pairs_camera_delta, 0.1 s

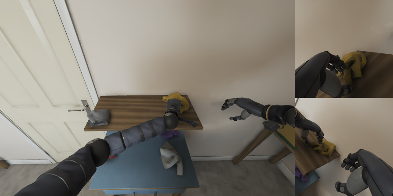R 399 74 562, -18 48 86, -39 -83 38, 40, tips 15 19 124, 21 74 125, 4 75 125, -12 75 121, -28 77 109. L 178 70 704, 19 32 93, -27 93 -26, 40, tips 15 -20 124, 21 -74 125, 4 -74 125, -12 -75 122, -28 -77 109. Base. Head 0 38. Camera 1639, 0 -79 -62

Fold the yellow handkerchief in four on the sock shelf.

R: position x=+0 y=+0 z=+0 grip=+1 thumb thumb_x=+0 thumb_y=+0 thumb_z=+0 index index_x=+0 index_y=+0 index_z=+0 ring ring_x=+0 ring_y=+0 ring_z=+0 little little_x=+0 little_y=+0 little_z=+0 | L: position x=+2 y=-4 z=+6 grip=+1 thumb thumb_x=+0 thumb_y=+0 thumb_z=+0 index index_x=+0 index_y=+0 index_z=+0 middle middle_x=+0 middle_y=+0 middle_z=+0 ring ring_x=+0 ring_y=+0 ring_z=+0 little little_x=+0 little_y=+0 little_z=+0 | base forward=+0 left=+0 turn_left=+0.0 | head pan=+0.1 tilt=-0.1
